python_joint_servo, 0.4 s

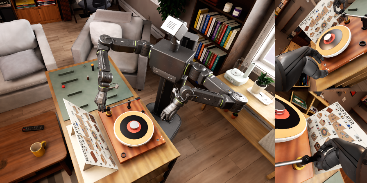R joints 111 45 -116 98 79 -47 41, 594 -171 139, 0 -1 -100, 94 34 0, 28, tips 12 20 104, 20 60 105, 5 60 105, -8 35 48, -18 35 43. L joints 94 72 -83 136 72 -70 47, 434 198 177, 1 0 -100, -94 35 -1, 29, tips 12 -19 104, 20 -61 105, 5 -60 105, -8 -34 55, -18 -32 50. Torso joints 644. Base. Camera 1087 385 1067, -58 -36 -73, -58 81 6
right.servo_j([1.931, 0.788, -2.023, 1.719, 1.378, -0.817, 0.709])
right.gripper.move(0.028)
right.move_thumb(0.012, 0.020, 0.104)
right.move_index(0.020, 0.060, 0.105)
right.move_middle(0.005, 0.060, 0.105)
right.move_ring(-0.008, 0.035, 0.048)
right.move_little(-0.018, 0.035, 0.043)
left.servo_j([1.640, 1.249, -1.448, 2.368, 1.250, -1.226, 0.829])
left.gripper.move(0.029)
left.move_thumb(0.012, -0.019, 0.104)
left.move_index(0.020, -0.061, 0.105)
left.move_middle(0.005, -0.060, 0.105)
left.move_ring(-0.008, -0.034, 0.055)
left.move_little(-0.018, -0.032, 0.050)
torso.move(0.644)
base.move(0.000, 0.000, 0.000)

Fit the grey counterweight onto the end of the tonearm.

right.servo_j([1.919, 0.788, -2.022, 1.713, 1.373, -0.803, 0.710])
right.gripper.move(0.013)
right.move_thumb(0.014, 0.031, 0.102)
right.move_index(0.019, 0.054, 0.104)
right.move_middle(0.005, 0.055, 0.104)
right.move_little(-0.018, 0.035, 0.042)
left.move_ring(-0.009, -0.034, 0.055)
